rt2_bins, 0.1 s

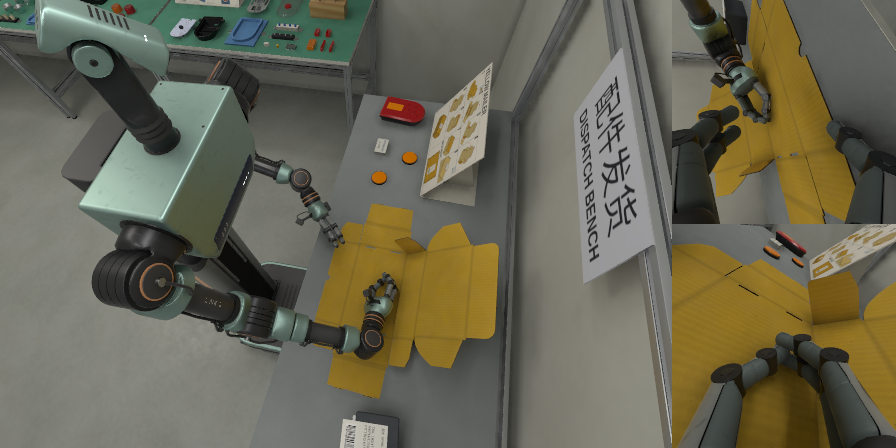R 473 25 20, 8 93 -35, 85 12 52, 0, tips 0 -3 143, 12 0 146, -12 3 146. L 293 105 60, 61 -65 -44, -31 31 -90, 91, tips 0 54 145, 12 -54 146, -12 -54 146. Base. Camera 485 -343 1076, -18 44 -88, 97 22 -9

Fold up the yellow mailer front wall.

0 128 128 128 128 128 128 255 128 128 128 128 128 128 128 128 128 129 128 130 128 128 128 63 128 128 128 128 128 128 128 128 128 128 128 128
